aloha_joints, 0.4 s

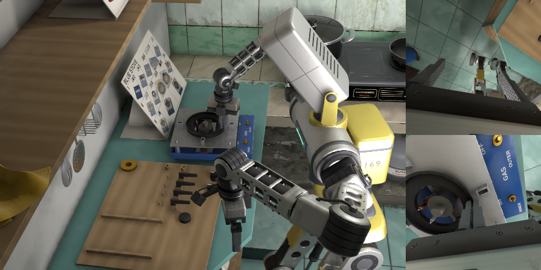R joints 27 108 -58 117 -88 57 129, 268 -473 97, 1 -1 -100, -91 42 -2, 3. L joints 146 59 -125 121 -60 90 -127, 340 249 321, 0 0 -100, 0 -100 0, 110. Torso joints 414. Base. Camera 467 1188 1338, -6 -79 -61, -99 11 -5
[2.545, 1.033, -2.185, 2.109, -1.053, 1.574, -2.214, 1.00, 0.480, 1.888, -1.007, 2.048, -1.544, 0.986, 2.250, 0.02, 0.414, 0.000, 0.000, 0.000]

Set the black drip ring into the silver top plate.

[2.545, 1.032, -2.185, 2.108, -1.053, 1.573, -2.214, 1.00, 0.471, 1.874, -1.016, 2.041, -1.561, 0.971, 2.258, 0.00, 0.414, 0.000, 0.000, 0.000]
